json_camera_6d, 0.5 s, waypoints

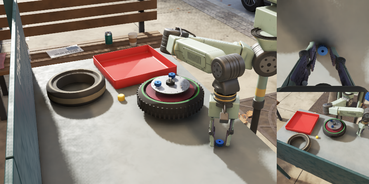R 254 146 1023, 4 87 49, 98 7 -20, 33. Camera 1547, -4 -87 -49
{"arm": {"position": [0.254, 0.146, 1.023], "rotation": [0.213, -0.487, 0.847, 0.976, 0.073, -0.203], "gripper": 0.033}}

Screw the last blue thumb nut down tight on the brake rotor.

{"arm": {"position": [0.254, 0.146, 1.023], "rotation": [0.213, -0.486, 0.847, 0.976, 0.073, -0.203], "gripper": 0.000}}
